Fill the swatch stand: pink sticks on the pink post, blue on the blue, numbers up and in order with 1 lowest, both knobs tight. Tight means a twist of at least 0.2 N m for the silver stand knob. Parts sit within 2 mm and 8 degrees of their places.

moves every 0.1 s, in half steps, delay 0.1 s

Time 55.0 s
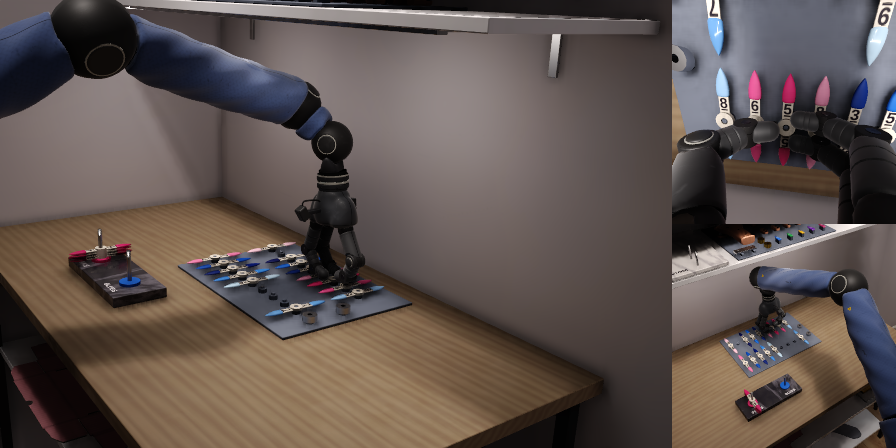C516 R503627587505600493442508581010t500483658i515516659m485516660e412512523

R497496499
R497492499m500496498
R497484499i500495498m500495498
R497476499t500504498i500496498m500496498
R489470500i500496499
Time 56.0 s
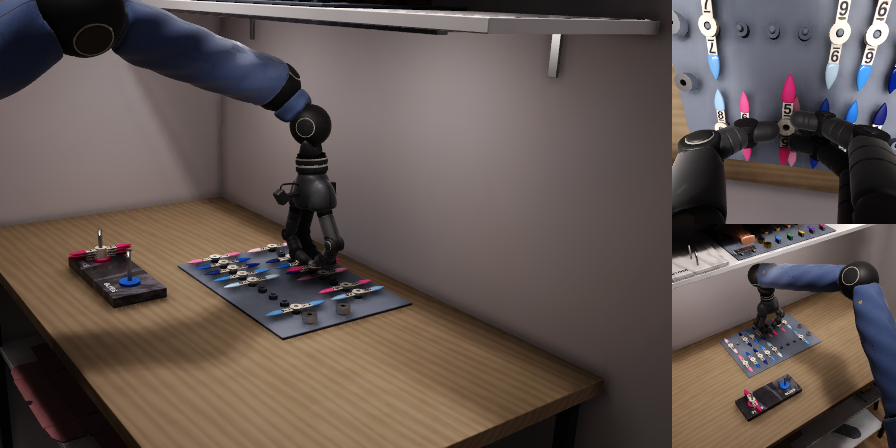C516 R487619589506600494442509581010t500484658i515516660m485516660e409501514

R385478513
R384478515t500505497i500495497m500495497
R384478515499498503500
R383480514t500506497m500495498
R384480515
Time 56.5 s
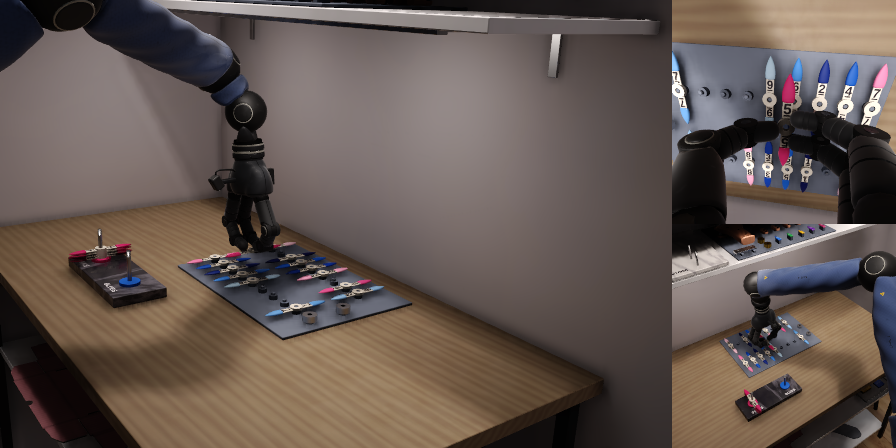C516 R455613593506600493441509581010t500483658i515516660m485516660e406493503

R382478516
R384478515499498503500
R383478514
R384478515
R384480515501498502500
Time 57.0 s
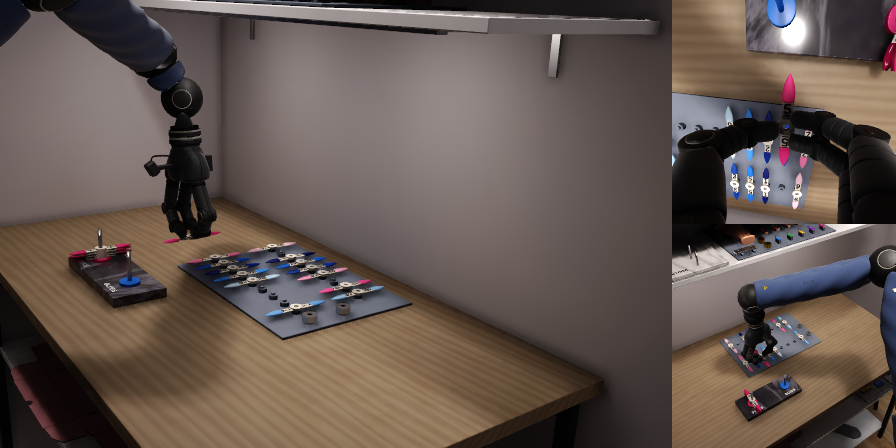C516 R428609597506600493441509580010t500483658i515516660m485516660e402487499

R384480515
R382480516
R384482515t500505497
R387492514
R400502513500498504500
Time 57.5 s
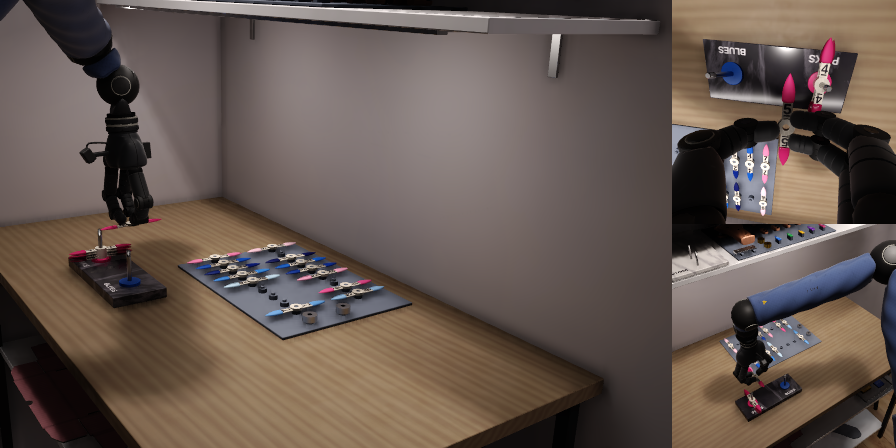C516 R396605601507600493440509579010t500483658i515516660m485516660e397482502

R425510510
R453514506
R479508502t500505498i500496498m500496498
Rt500504498m500497498
Ri500497498
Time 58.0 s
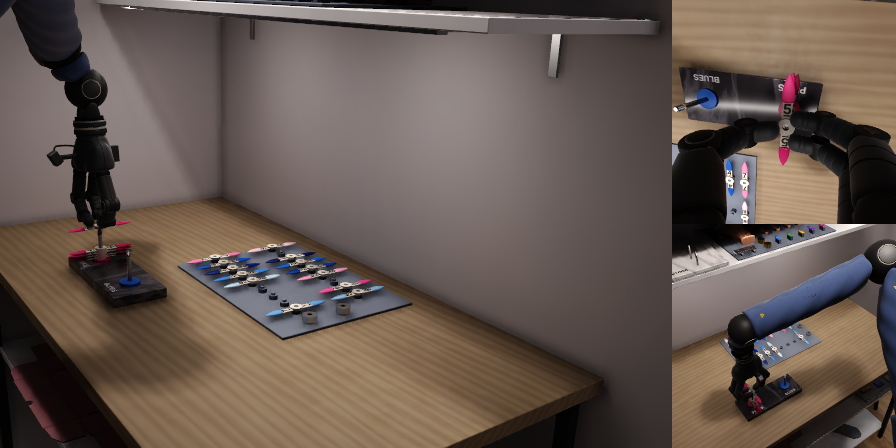C516 R388608602505600493439509579010t500483659i515516660m485515660e397482505

R497498499m500497499
hold
hold
hold
R497498499
